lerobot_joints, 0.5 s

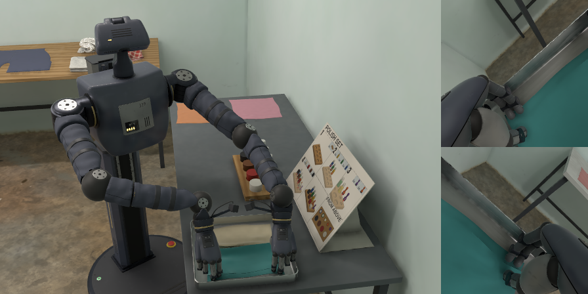R joints 76 10 -99 71 44 -74 95, 636 -32 19, -4 2 -100, 92 -38 -4, 10, tips 15 36 124, 23 61 125, 6 61 124, -10 41 64, -21 40 59. L joints 67 16 -69 38 79 -49 -23, 732 142 20, -3 2 -100, -80 59 4, 17, tips 15 -31 124, 24 -63 125, 6 -63 125, -10 -41 66, -21 -39 59. Torso joints 668. Base. Camera 1492 -609 1070, -70 50 -50, 58 81 -1
{"right_j1.pos": 75.6, "right_j2.pos": 10.5, "right_j3.pos": -99.0, "right_j4.pos": 70.5, "right_j5.pos": 44.4, "right_j6.pos": -74.2, "right_j7.pos": 95.0, "right_grip.pos": 11, "right_thumb_x.pos": 15.3, "right_thumb_y.pos": 35.9, "right_thumb_z.pos": 123.8, "right_index_x.pos": 23.5, "right_index_y.pos": 60.8, "right_index_z.pos": 124.7, "right_middle_x.pos": 6.0, "right_middle_y.pos": 61.5, "right_middle_z.pos": 124.5, "right_ring_x.pos": -9.6, "right_ring_y.pos": 40.7, "right_ring_z.pos": 64.4, "right_little_x.pos": -21.1, "right_little_y.pos": 39.5, "right_little_z.pos": 58.7, "left_j1.pos": 67.5, "left_j2.pos": 16.1, "left_j3.pos": -69.0, "left_j4.pos": 37.8, "left_j5.pos": 78.8, "left_j6.pos": -48.7, "left_j7.pos": -22.6, "left_grip.pos": 17, "left_thumb_x.pos": 15.0, "left_thumb_y.pos": -30.9, "left_thumb_z.pos": 124.3, "left_index_x.pos": 23.8, "left_index_y.pos": -62.6, "left_index_z.pos": 125.1, "left_middle_x.pos": 6.0, "left_middle_y.pos": -62.6, "left_middle_z.pos": 124.9, "left_ring_x.pos": -10.0, "left_ring_y.pos": -40.7, "left_ring_z.pos": 65.5, "left_little_x.pos": -21.4, "left_little_y.pos": -39.5, "left_little_z.pos": 59.3, "t1.pos": 668.2, "forward.pos": 0.0, "left.pos": 0.0, "turn_left.pos": 0.0}

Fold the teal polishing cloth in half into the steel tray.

{"right_j1.pos": 75.4, "right_j2.pos": 10.3, "right_j3.pos": -99.1, "right_j4.pos": 69.9, "right_j5.pos": 44.5, "right_j6.pos": -74.0, "right_j7.pos": 94.8, "right_grip.pos": 13, "right_thumb_x.pos": 14.8, "right_thumb_y.pos": 35.2, "right_thumb_z.pos": 123.4, "right_index_x.pos": 23.8, "right_index_y.pos": 62.9, "right_index_z.pos": 125.4, "right_middle_x.pos": 6.0, "right_middle_y.pos": 62.0, "right_middle_z.pos": 124.8, "right_ring_x.pos": -9.6, "right_ring_y.pos": 40.8, "right_ring_z.pos": 63.6, "right_little_x.pos": -20.9, "right_little_y.pos": 39.5, "right_little_z.pos": 58.9, "left_j1.pos": 67.7, "left_j2.pos": 14.7, "left_j3.pos": -68.7, "left_j4.pos": 35.2, "left_j5.pos": 79.4, "left_j6.pos": -48.7, "left_j7.pos": -24.1, "left_grip.pos": 6, "left_thumb_x.pos": 15.6, "left_thumb_y.pos": -38.6, "left_thumb_z.pos": 122.9, "left_index_x.pos": 23.8, "left_index_y.pos": -57.2, "left_index_z.pos": 125.0, "left_middle_x.pos": 6.0, "left_middle_y.pos": -57.3, "left_middle_z.pos": 124.9, "left_ring_x.pos": -10.0, "left_ring_y.pos": -40.7, "left_ring_z.pos": 65.5, "left_little_x.pos": -21.1, "left_little_y.pos": -39.5, "left_little_z.pos": 59.4, "t1.pos": 667.9, "forward.pos": 0.0, "left.pos": 0.0, "turn_left.pos": 0.0}
